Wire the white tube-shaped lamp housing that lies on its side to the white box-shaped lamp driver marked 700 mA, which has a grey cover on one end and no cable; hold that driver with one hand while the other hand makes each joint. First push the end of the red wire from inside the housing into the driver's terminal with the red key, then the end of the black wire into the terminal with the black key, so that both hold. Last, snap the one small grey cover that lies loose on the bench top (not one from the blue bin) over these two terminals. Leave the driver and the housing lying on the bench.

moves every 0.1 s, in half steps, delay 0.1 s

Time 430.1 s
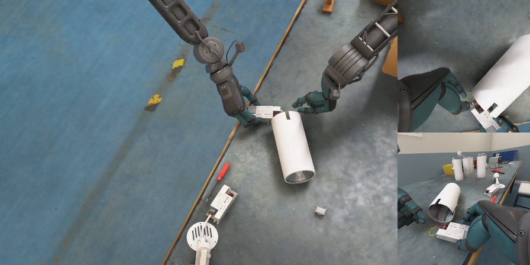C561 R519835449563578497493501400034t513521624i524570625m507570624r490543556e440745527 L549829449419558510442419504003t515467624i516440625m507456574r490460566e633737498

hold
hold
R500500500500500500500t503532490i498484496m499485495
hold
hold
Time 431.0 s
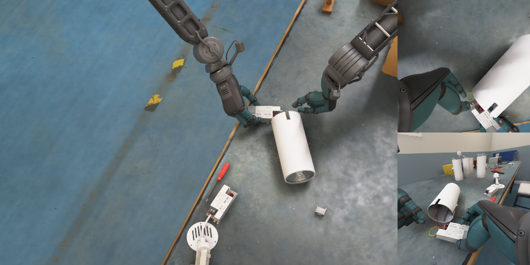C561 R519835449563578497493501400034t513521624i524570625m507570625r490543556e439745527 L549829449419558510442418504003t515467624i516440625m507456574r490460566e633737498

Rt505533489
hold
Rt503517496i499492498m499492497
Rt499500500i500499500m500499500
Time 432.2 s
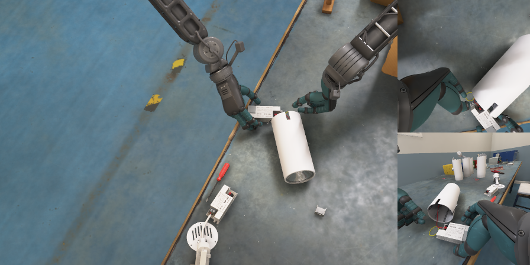C561 R519835449563578497493501400059t514509624i524584625m507583625r490542562e439745527 L549829449419558510442418504003t515467624i516440625m507456574r490460566e633737498

Rr500499504
Rr500499502
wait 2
R496486501
R494472502e478482499
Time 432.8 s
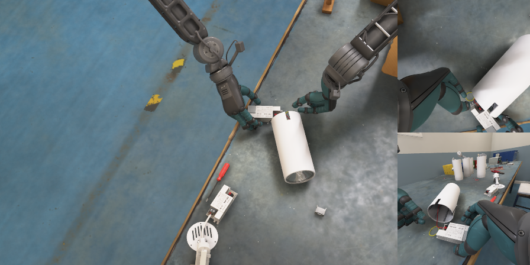C561 R519835449563578497493501400059t514510624i524584625m507583625r490540566e439744527 L549829449419558510442418504003t515467624i516440625m507456574r490460566e633737498

R487462500
R483464499
R487476498
hold
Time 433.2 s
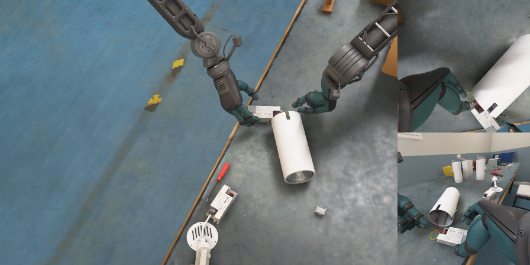C561 R516828449562578496493501400059t514510624i524584625m507583625r490540566e434739527 L549829449419558510442418504003t515467624i516440625m507456574r490460566e633737498

R500498500
hold
hold
R500500500
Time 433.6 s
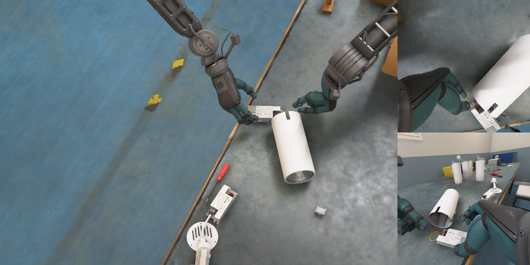C561 R516828449563578497493501400059t514510624i524584625m507583625r490540566e434739527 L549829449419558510442418504003t515467624i516440625m507456574r490460566e633737498

hold
Rt501498501i499503501m499495499
Rt500491501i496510501m498479490
Rt500484500i494517500m499467472
Rt500482498i493518498m500467458
Rt500486498i494512498m502482463
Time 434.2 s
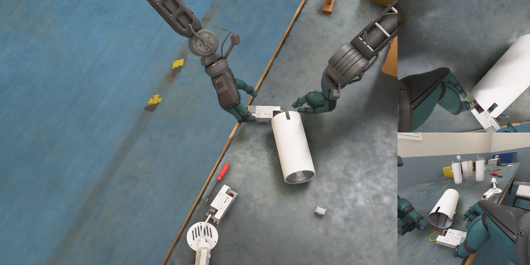C561 R516828449563578497493501400064t515498625i520598626m503556607r490540566e434739527 L549829449419558510442418504003t515467624i516440625m507456574r490460566e633737498

Rm502493477
Rm500499491
Rm500499496
hold
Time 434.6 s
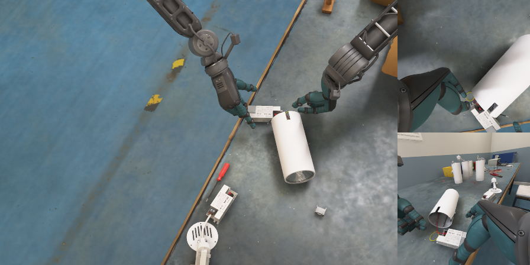C561 R516828449563578497493501400071t515488623i515604624m506544576r490540566e434739527 L549829449419558510442418504003t515467624i516440625m507456574r490460566e633737498

Re496510506
Re491520511
Re491528516
Re491530518
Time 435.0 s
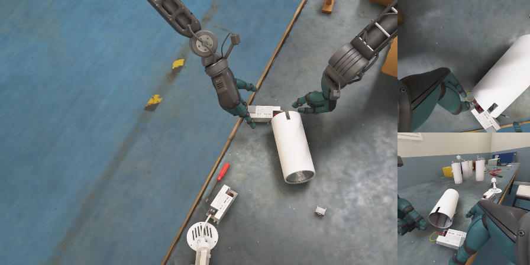C561 R516828449563578497493501400071t515488623i515604624m506544575r490540566e433741528 L549829449419558510442418504003t515467624i516440625m507456574r490460566e633737498

Re492532520
Re492536522
R500500500e493538523
Re496540527
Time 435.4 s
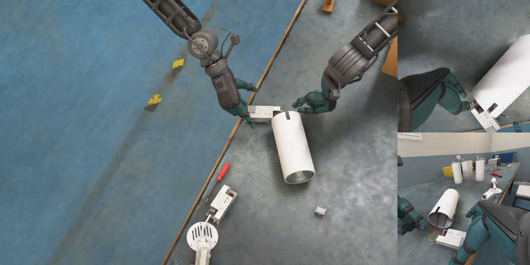C561 R516828449563578497493501400071t515488623i515604624m506544575r490540566e431747531 L549829449419558510442418504003t515467624i516440625m507456574r490460566e633737498

Rt500508501i500495501e499540528
R499498498503502497500t500517501i500488501
R500498494506506494500t500516501i500488501
R499492490511510488500t500514500i500492499
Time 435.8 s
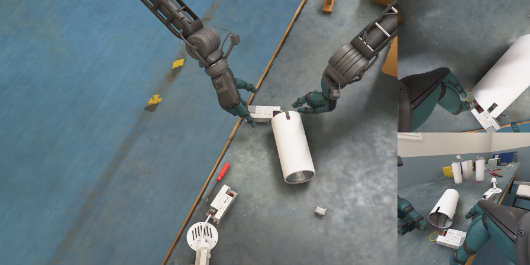C561 R516827449563577497492503400055t515499624i515595626m506544575r490540566e431753536 L549829449419558510442419504003t515467624i516440625m507456574r490460566e633737498

R501492489514512485500t500514500i500491499
R499492490516514484500t500514500i500489500
R498492488516514484500t500514500i500487500
R499492490518514484500t500510500i500488500
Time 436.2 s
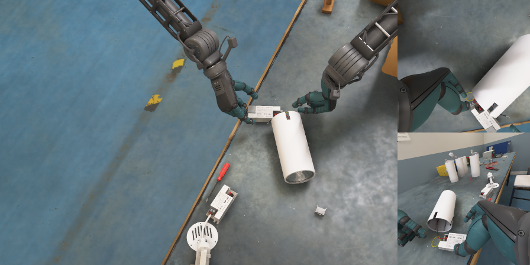C561 R516826447571571498484514402033t515515624i515583625m506544575r490540566e432751534 L549829449419558510442418504003t515467624i516440625m507456574r490460566e633737498

R501492489516514484500t501508500i500488500
R498492488516514484500t500507500i500488500
R499494490516514484500t500508500i500488500
R499492490516514484500t500509500i500489500
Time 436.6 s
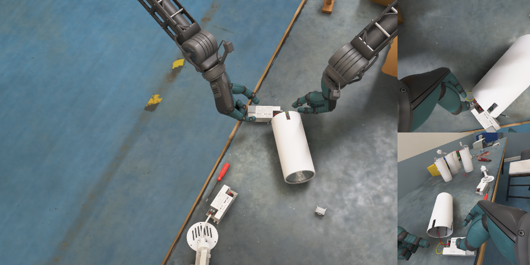C561 R516824445578562499477527406015t515525624i515568626m506543574r490540566e433750533 L549829449419558510442419504003t515467624i516440625m507456574r490460566e633737498

R499494490518514484500t500505500i500494500
R499492490518514484500t500503500i500496500
R501492489516512484500
R501492489516512484500t500505499i501492498m500500499r500500499
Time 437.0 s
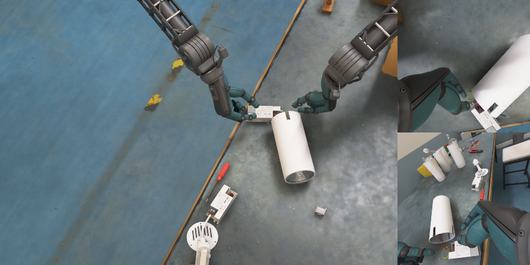C561 R516822443585553497472540413005t515532624i515560626m506543574r490540566e434750532 L549829449419558510442418504003t515467624i516440625m507456574r490460566e633737498

R501494491516514484500t500502500i500499500m500500499r500500501
R499492490516514484500t501505498i501494498r500500499
R499494490516514484500t500500501i499504501m500500501r500500501
R499492490516514484500
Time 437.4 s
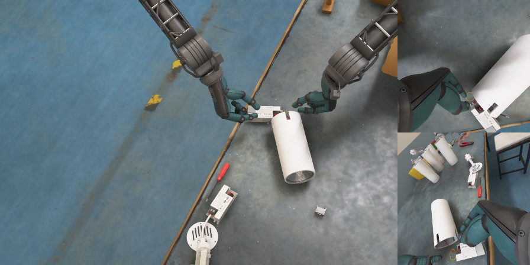C561 R516820440590544495469553421000t515536623i516555624m506543574r490540566e435751533 L549829449419558510442418504003t515467624i516440625m507456574r490460566e633737498

R501496491518514484500
R499498492518514484500t500499500i500502500
R502504493516514484500
R504512494516514484500
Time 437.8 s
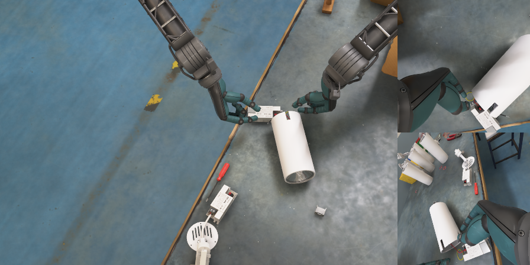C561 R516819439594534490469565431002t515535625i516559625m506544575r490540566e437753534 L549829449419558510442419504003t515467624i516440625m507456574r490460566e633737498

R508520497516514484500
R508526499516514484500
R508530499516514484500
R506526500513512487500
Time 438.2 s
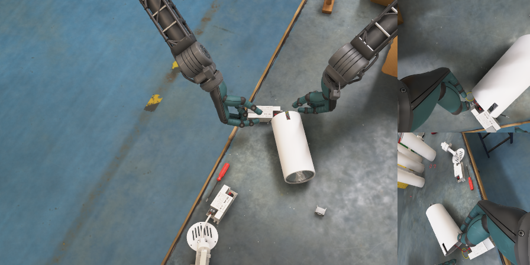C561 R518823438596525484471576442002t515534624i516559625m506544575r490540566e442758535 L549829449419558510442419504003t515467624i516440625m507456574r490460566e633737498

R504518499509508490500
R502510499
hold
hold
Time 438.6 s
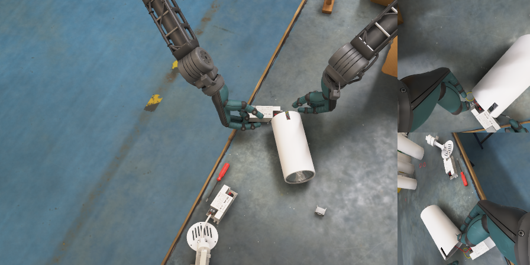C561 R519826438596520481473581447002t515534624i516559625m506544575r490540566e445760536 L549829449419558510442418504003t515467624i516440625m507456574r490460566e633737498

hold
hold
R509500497
R521502495
R527502493
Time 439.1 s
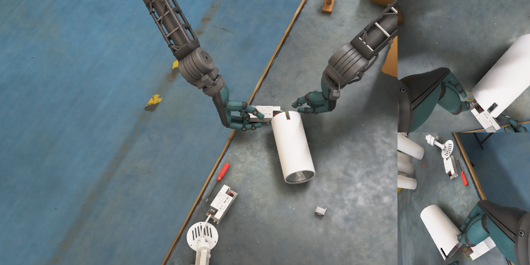C561 R520826437596520481472580447002t515534624i516559625m506544575r490540566e447760535 L549829449419558510442418504003t515467624i516440625m507456574r490460566e633737498

R523502494
R515502495
R512502498
R508502499
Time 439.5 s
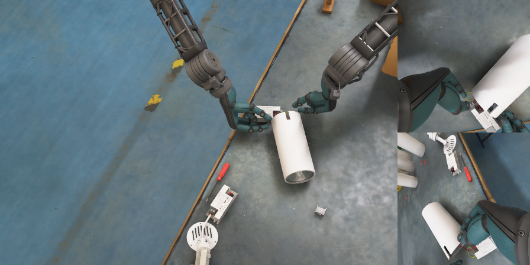C561 R524827436596520481472580447002t515534624i516559625m506544575r490540566e451760534 L549829449419558510442418504003t515467624i516440625m507456574r490460566e633737498

hold
hold
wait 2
Rt500505500i500496500
hold
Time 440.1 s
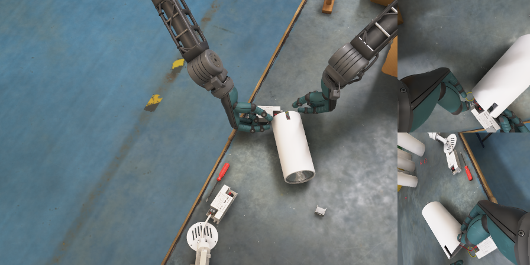C561 R525827436596520481472580447001t515535624i516559625m506544575r490540566e452760534 L549829449419558510442418504003t515467624i516440625m507456574r490460566e633737498

Rt500505500i500496500
Rt500505500i501496500
Rt500504500i501496500
Rt500504500i501495500
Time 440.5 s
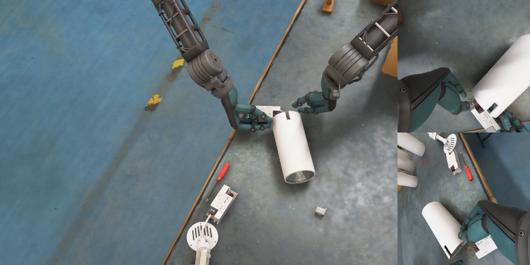C561 R525827436596520481472580447000t515540625i517555626m506544575r490540566e452760534 L549829449419558510442418504003t515467624i516440625m507456574r490460566e633737498

Rt500504498i500496498m500500499r500500499
Rt501507497i501493497m500500497r500500497
Ri501493497
Rt501512497i501493498m500500497r500500497
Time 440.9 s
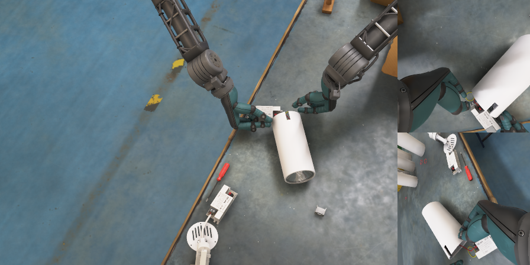C561 R525827436596520481472580447000t515539625i517551625m506544572r490540564e452760534 L549829449419558510442418504003t515467624i516440625m507456574r490460566e633737498

Rt502512497i501495498m500500497r500500497
Rm500500497r500500497
hold
Rm500500497r500500497
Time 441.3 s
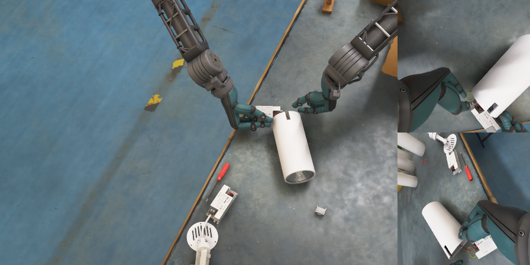C561 R525827436596520481472580447000t515540625i517551625m506544569r490540561e452760534 L549829449419558510442418504003t515467624i516440625m507456574r490460566e633737498

hold
R498498501502502499500
R495494504505506496500m500500497r500501499 L498498501499496503500
R492492509510510492500e468492498 L497496503500494506500
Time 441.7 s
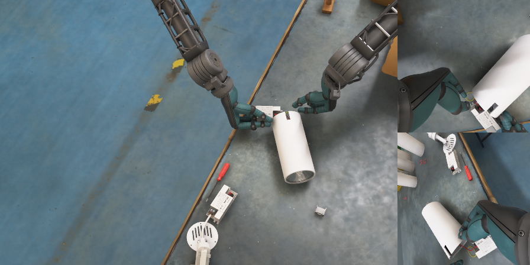C561 R524826436596520480472581448000t515539625i517551625m506544567r490540559e451759534 L549829449419558510442418504003t515467624i516440625m507456574r490460566e633737498

R492490515515516489500 L497496503499492509500
R494490519518520485500m500501499r500501499 L497494503499490511500
R499494522518522485500 L495494504498490511500
R503498520520522485500 L496494506498490511500
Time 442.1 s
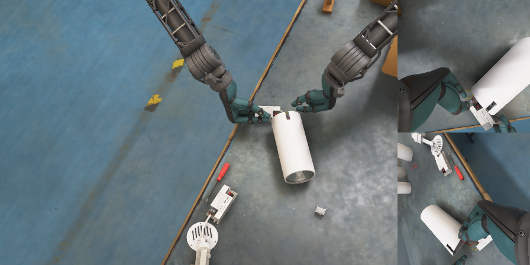C561 R523824439594515470474588460000t515539625i517551625m506544564r490542558e444758534 L548827449415553504447415501003t515467624i516440625m507456574r490460566e634736499

R505500521520520485500 L496494506498488511500
R503498520520522483500 L497494503498488513500
R503498522520522483500 L495494504498490513500
R506500519520522483500 L495496504500490513500
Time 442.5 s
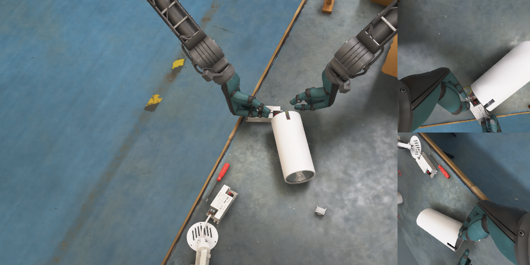C561 R524824442590509458479595476000t515539625i517551625m506545564r490542557e439756534 L547826450411545497455411498003t515467624i516440625m507456574r490460566e636734501

R510502516520522485500 L495494504498490511500
R513500515518522485500e500522519 L495494504498488511500
R513500513518522485500t503512496i500495498e505538528 L496494506498488511500
R513502513520522485500e510546535 L496494506500490513500
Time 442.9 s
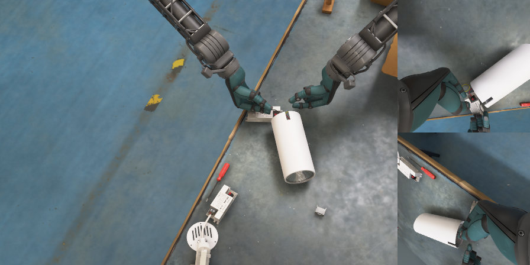C561 R526824445583506444488599493000t515539625i517551625m506545564r490542557e437760538 L545824450408537488463407496003t515467624i516440625m507456574r490460566e638733503

R512502511520522483500e515544533 L496496506500490513500
R514502510520522483500e520544535 L494494502498490511500
R514502510518522485500e525544538 L493494504498488511500
R516502511518522485500e534550545 L494494506498490511500
